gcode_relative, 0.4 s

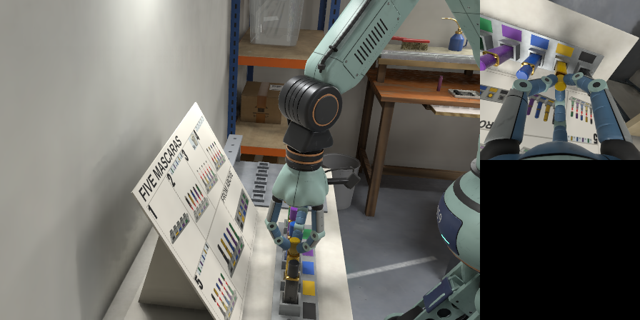R 407 278 101, 0 0 -100, 21 98 0, 12, tips 0 -13 146, 13 7 146, -13 8 146. Base. Camera 430 977 559, 10 -91 -41, -99 -13 4

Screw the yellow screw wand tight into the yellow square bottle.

G91 G1 X-0.1 Y0.0 Z-0.4 A0.4 B0.0 C-48.7 S0.0
